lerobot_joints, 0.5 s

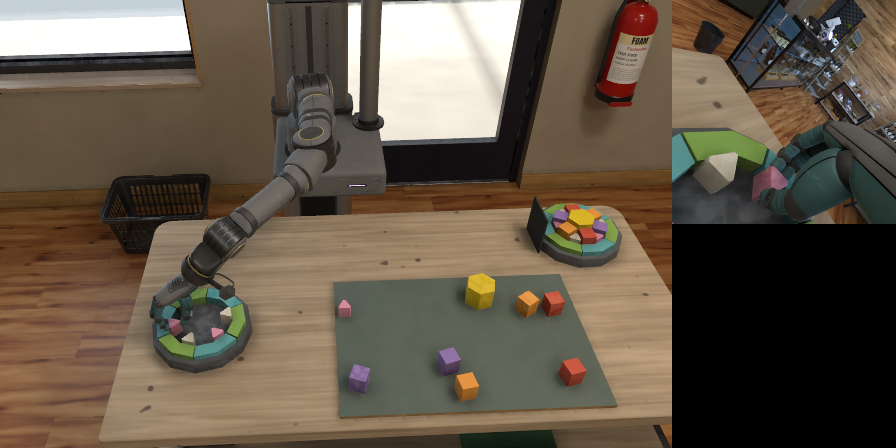R joints -9 87 -83 48 53 54 46, 632 -276 50, 3 -10 -99, 27 -96 10, 18, tips 13 24 105, 20 55 105, 5 54 105. Torso joints 562. Base. Camera 1418 24 974, -75 2 -66, 4 100 -1
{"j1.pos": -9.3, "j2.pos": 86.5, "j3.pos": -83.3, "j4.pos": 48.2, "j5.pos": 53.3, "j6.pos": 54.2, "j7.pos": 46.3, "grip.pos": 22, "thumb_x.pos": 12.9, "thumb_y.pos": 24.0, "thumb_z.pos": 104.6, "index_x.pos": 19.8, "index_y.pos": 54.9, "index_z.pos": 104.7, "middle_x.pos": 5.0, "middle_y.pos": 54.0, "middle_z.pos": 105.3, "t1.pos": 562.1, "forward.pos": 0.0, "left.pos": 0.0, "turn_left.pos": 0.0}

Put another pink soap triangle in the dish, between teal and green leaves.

{"j1.pos": -9.2, "j2.pos": 86.5, "j3.pos": -83.3, "j4.pos": 48.2, "j5.pos": 53.3, "j6.pos": 54.2, "j7.pos": 46.3, "grip.pos": 29, "thumb_x.pos": 12.6, "thumb_y.pos": 21.1, "thumb_z.pos": 104.8, "index_x.pos": 20.0, "index_y.pos": 58.2, "index_z.pos": 104.8, "middle_x.pos": 5.0, "middle_y.pos": 57.6, "middle_z.pos": 105.6, "t1.pos": 562.1, "forward.pos": 0.0, "left.pos": -0.1, "turn_left.pos": 0.0}
